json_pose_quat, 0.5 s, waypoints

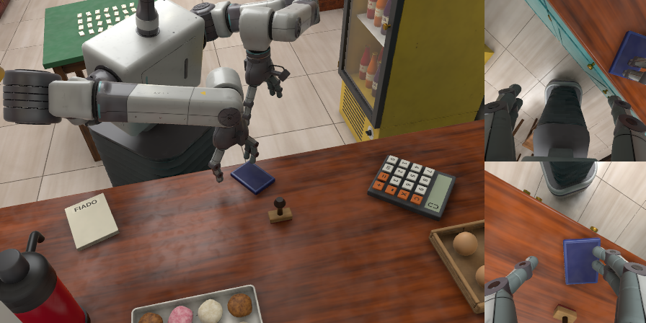R 523 -183 50, 0 1 -100, 24 97 1, 82, tips 0 -50 146, 12 49 147, -12 49 147. L 490 -3 108, 0 0 -100, 0 -100 0, 126, tips 0 75 145, 12 -74 147, -12 -74 147. Camera 1016 -754 791, -46 56 -69, 82 57 -8
{"right": {"position": [0.523, -0.183, 0.050], "rotation": [0.001, -0.120, -0.993, -0.004], "gripper": 0.082, "thumb": [0.000, -0.050, 0.146], "index": [0.012, 0.049, 0.147], "middle": [-0.012, 0.049, 0.147]}, "left": {"position": [0.490, -0.003, 0.108], "rotation": [0.001, -1.000, 0.001, 0.001], "gripper": 0.126, "thumb": [0.000, 0.075, 0.145], "index": [0.012, -0.074, 0.147], "middle": [-0.012, -0.074, 0.147]}}

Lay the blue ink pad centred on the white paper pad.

{"right": {"position": [0.566, -0.159, 0.035], "rotation": [0.000, -0.120, -0.993, -0.004], "gripper": 0.083, "thumb": [0.000, -0.051, 0.146]}, "left": {"rotation": [0.001, -1.000, 0.001, 0.002]}}
